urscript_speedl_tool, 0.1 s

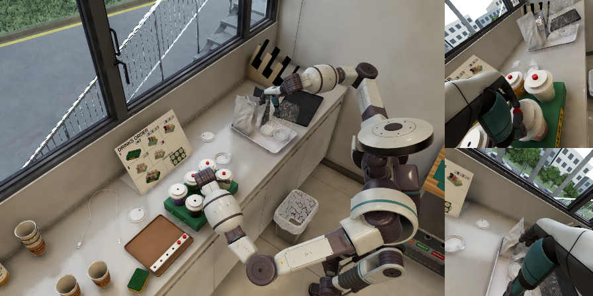R 277 1239 1542, 0 100 0, -57 0 82, 116, tips 21 -10 153, 30 126 155, 6 126 155. L -46 1416 1142, 0 100 6, 10 6 -99, 4, tips 25 -40 132, 27 -72 135, 9 -55 79. Base. Camera 1579, 1 71 71, 100 -1 0

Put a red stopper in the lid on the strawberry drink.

speedl(in_tool([0.000, 0.000, 0.000, 0.00, 0.00, 0.00]), a=5) # right
rq_move(6) # right
set_thumb([0.000, 0.000, 0.000]) # right
set_index([0.000, 0.000, 0.000]) # right
set_middle([0.000, 0.000, 0.000]) # right
speedl(in_tool([0.001, 0.002, 0.010, 0.00, 0.00, 0.00]), a=5) # left
rq_move(255) # left
set_thumb([0.000, 0.000, 0.000]) # left
set_index([0.000, 0.000, 0.000]) # left
set_middle([0.000, 0.000, 0.000]) # left
set_base([0.000, 0.000, 0.00])
